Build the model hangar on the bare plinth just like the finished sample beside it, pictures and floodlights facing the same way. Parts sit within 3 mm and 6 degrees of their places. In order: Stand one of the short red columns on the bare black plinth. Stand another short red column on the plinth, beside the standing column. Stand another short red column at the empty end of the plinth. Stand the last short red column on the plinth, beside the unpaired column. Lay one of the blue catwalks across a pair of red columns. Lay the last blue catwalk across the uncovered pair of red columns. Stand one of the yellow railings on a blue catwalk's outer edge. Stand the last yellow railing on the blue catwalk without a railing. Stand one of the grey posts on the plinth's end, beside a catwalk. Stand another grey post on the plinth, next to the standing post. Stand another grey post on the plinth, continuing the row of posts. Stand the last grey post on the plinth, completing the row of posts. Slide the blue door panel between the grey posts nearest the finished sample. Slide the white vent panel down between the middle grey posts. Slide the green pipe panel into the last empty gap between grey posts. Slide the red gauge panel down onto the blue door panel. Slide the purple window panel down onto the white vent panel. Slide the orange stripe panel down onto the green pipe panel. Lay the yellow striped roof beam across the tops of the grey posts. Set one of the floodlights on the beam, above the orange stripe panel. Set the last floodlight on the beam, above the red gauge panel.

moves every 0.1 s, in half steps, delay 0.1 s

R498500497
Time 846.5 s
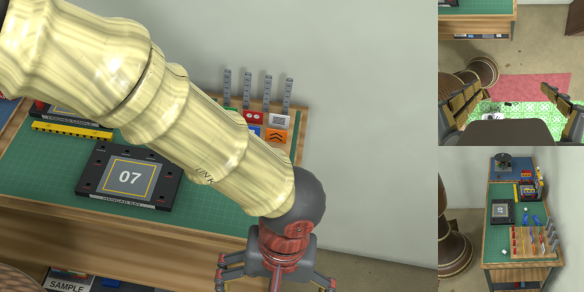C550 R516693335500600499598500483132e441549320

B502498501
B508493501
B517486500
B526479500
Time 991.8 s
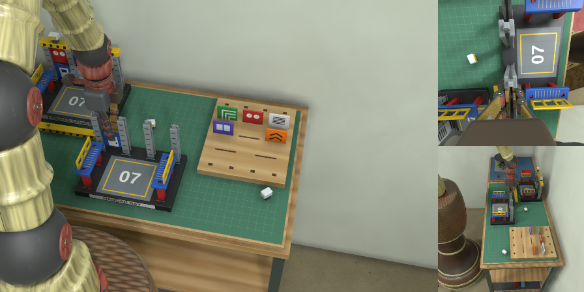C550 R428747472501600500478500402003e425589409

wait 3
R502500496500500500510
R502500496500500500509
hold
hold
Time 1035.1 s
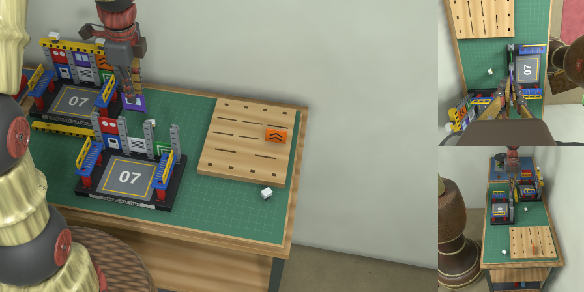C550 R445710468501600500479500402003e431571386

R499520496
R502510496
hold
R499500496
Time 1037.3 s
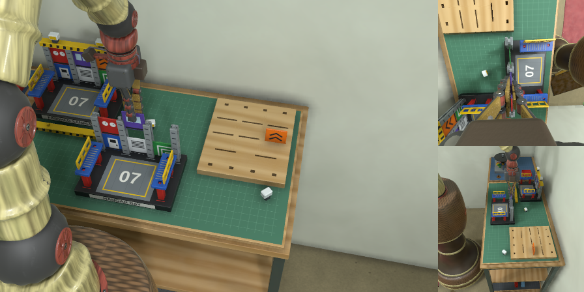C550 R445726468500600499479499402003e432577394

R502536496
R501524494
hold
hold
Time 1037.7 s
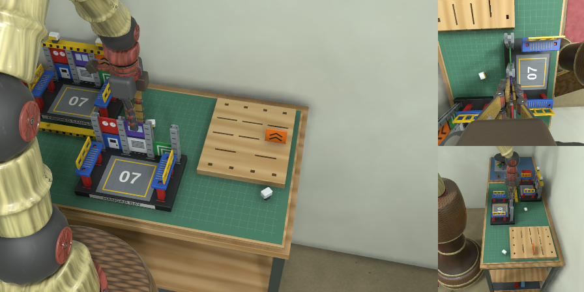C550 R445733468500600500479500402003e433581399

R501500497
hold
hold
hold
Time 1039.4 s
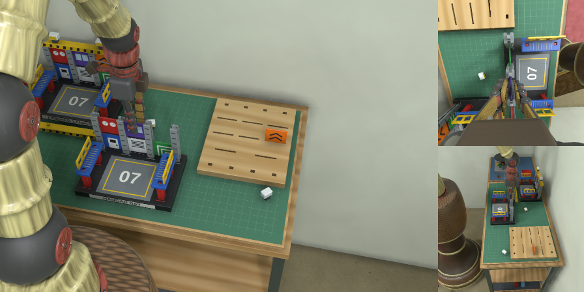C550 R445734468500600500479500402015e433582399

R502442499
R506438498
R526432502
R551436505500500500503
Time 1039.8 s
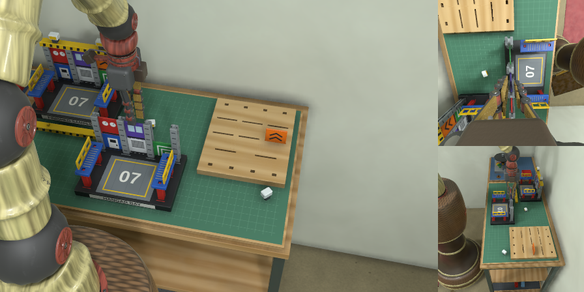C550 R445724468500600500479500402015e432577393

R585466509
R606502509
R618528511
R619532513
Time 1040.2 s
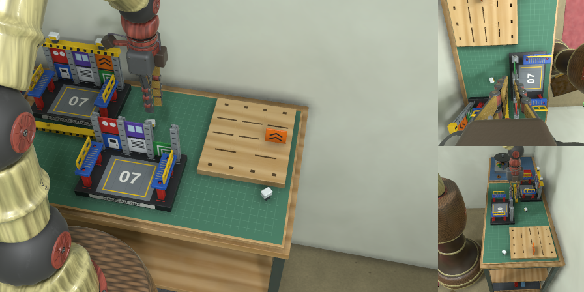C550 R459717470500600500479500402016e438575391

R616532509
R617530506
R615532508
R616532509
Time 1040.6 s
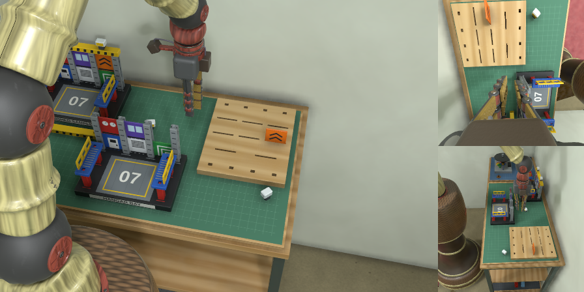C550 R483723473499600500479499402018e450582398

R615534510
R616532512
R615532510
R615532510
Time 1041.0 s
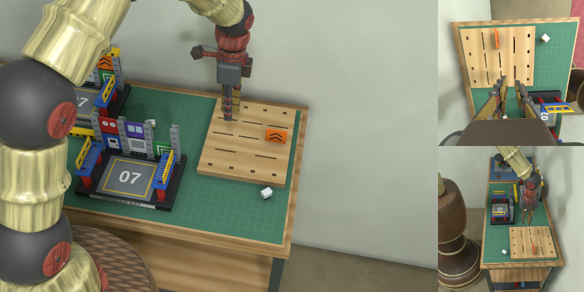C550 R507729475499600499479499402018e463591404

R612534510
R605536510
R577544507
R544546502
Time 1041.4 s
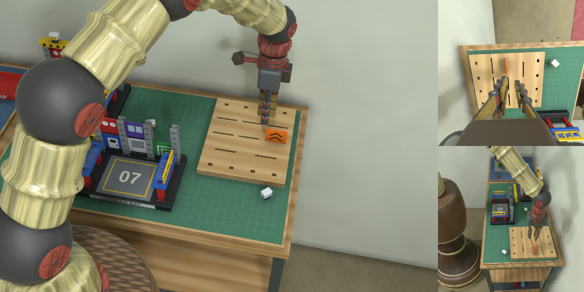C550 R530736477499600499479499402018e476602408

R516536499
R503520498
hold
R498502497
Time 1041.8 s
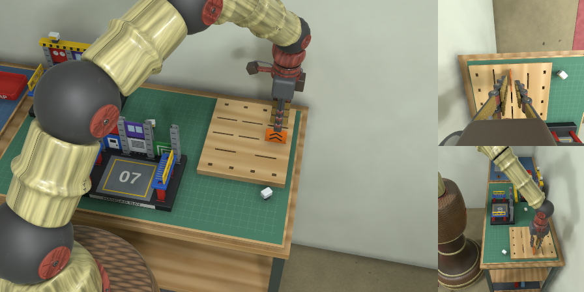C550 R536743478500600499479499402018e481608410

R499500498
hold
hold
hold
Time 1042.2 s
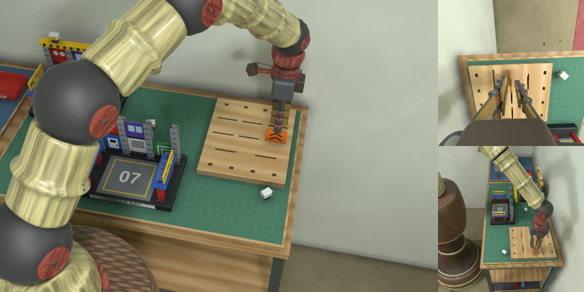C550 R536744478500600500479500402018e481609410

R496498498
R493498497
R492498498
hold
hold
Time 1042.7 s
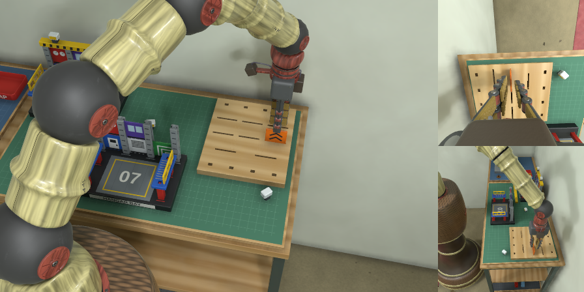C550 R535744478500600500479500402018e481608410

hold
R501514497
R501530497
R498540497
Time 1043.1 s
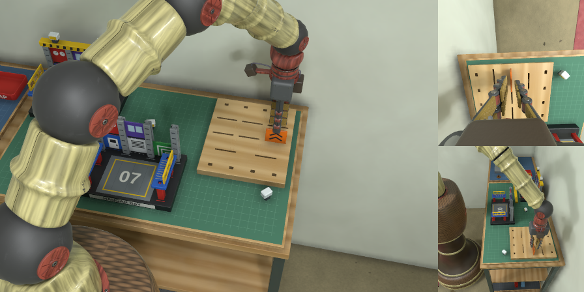C550 R536745478500600500479500402018e481609411

R498536497
R498522497
hold
hold
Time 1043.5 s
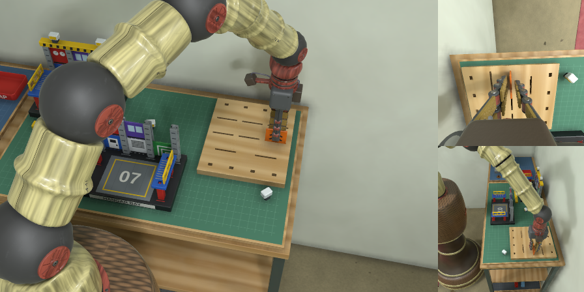C550 R536752478500600500479500402018e482613412

R496496498502500499482
hold
hold
hold
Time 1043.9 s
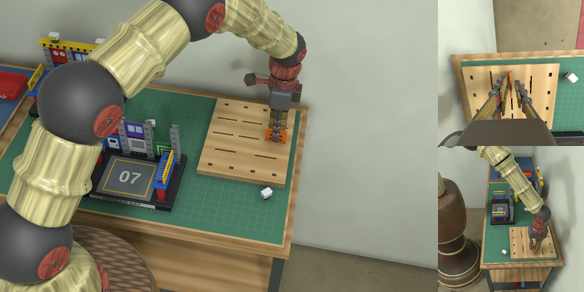C550 R535752478501600500479500402018e482613412

hold
hold
hold
hold
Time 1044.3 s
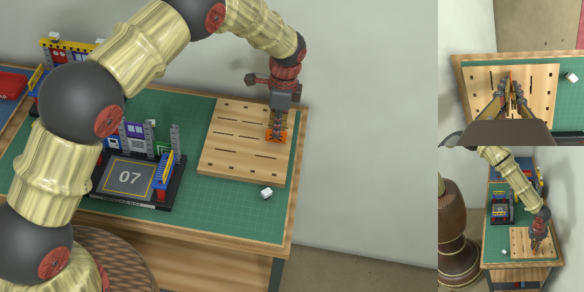C550 R535752478501600500479500402004e482613412

hold
hold
hold
hold
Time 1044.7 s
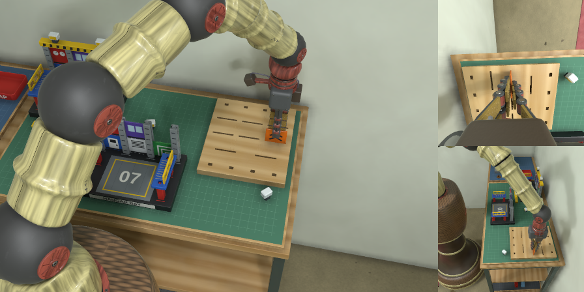C550 R535752478501600500479500402003e482613412

R498482497
R493462497
R471444493
R443438487
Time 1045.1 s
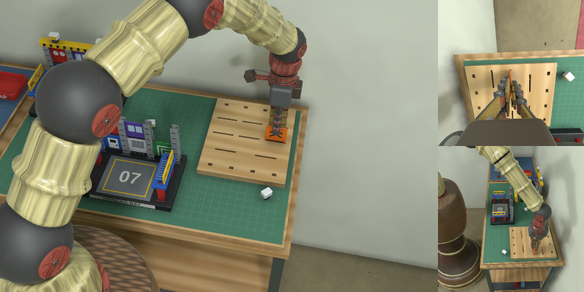C550 R535747478501600501479501402003e481611411

R419440482
R406440481
R400442480
R399442481
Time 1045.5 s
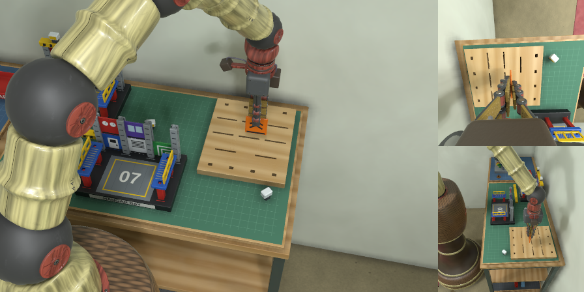C550 R519735475502600501479501402003e471598406

R400444480
R400442480
R399442481
R399442481
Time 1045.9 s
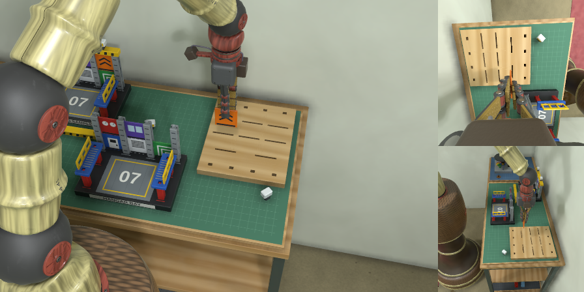C550 R499724471502600501479501402003e458586399

R397442479
R397442479
R397442479
R403448480
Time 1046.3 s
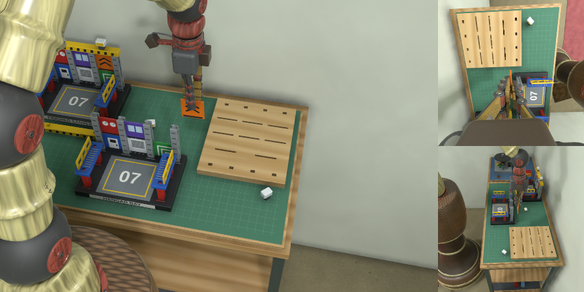C550 R478713468502600501479501402003e445576390

R414476483
R428508485
R456528491
R482530495
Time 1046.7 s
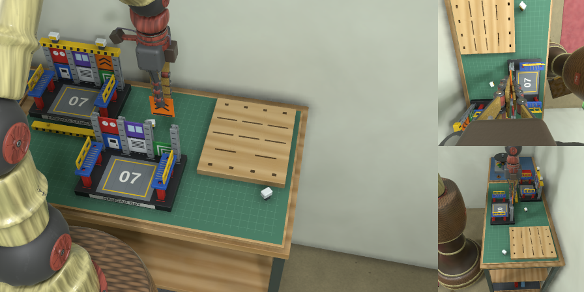C550 R462709465502600500479501402003e437571384

R498522497499500503500
R501512494
hold
R501500497
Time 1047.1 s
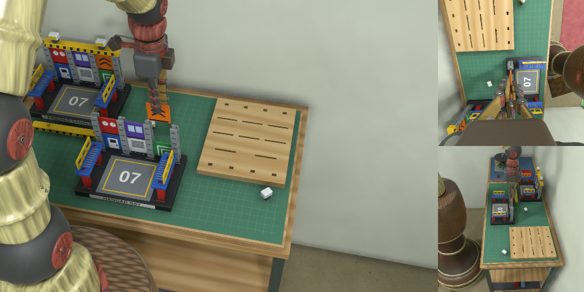C550 R461714465500600500479500402003e437573386

hold
hold
hold
hold
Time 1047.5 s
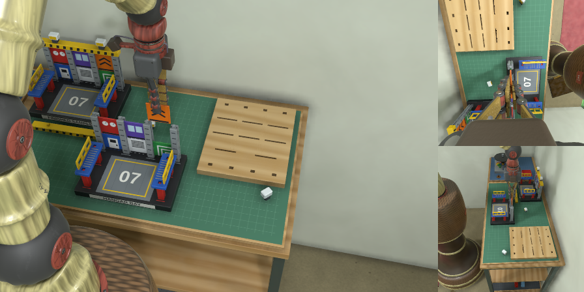C550 R461714465500600500479500402003e437573386

R502498496
R504498495
hold
hold
hold
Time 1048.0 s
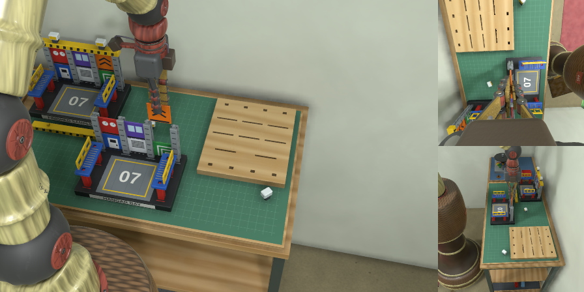C550 R461714464500600500479500402003e437573386

R499508498
R499518498
R501526497
R502530499
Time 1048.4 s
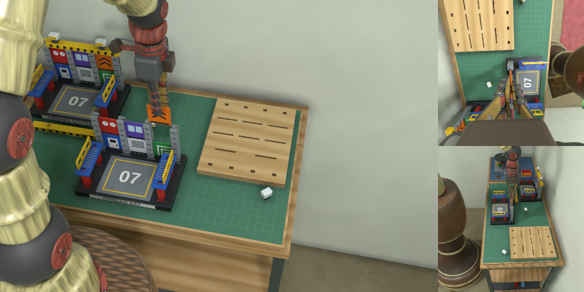C550 R461716465500600500479500402003e437573387

R502546496
R501558497
R499560496
R501550497
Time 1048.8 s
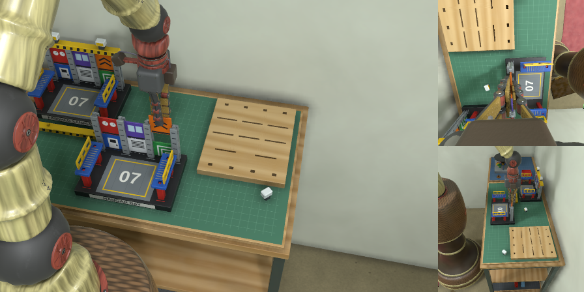C550 R461726465500600500479500402003e439577392

R501536494
R501524494
R501512497
hold
